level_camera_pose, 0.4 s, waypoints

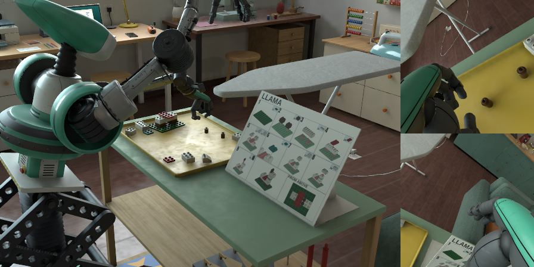R 87 272 1612, -1 100 0, 89 1 47, 96, tips 15 -12 123, 21 106 124, 4 106 125, -13 107 122, -28 104 102. L 7 714 1862, -2 100 -1, -74 -2 -67, 13, tips 17 -27 106, 17 -67 108, 6 -44 74, -9 -40 66, -21 -39 59. Base. Camera 1536, 0 38 92, 100 0 0
R522568653499600500589501547096t500500500i500500500m500500500r500500500l500500500 L502679716498600499426498433013t500500500i500500500m500500500r500500500l500500500 B500500500

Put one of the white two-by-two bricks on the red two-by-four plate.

L537684698499600500426499433013l500499500
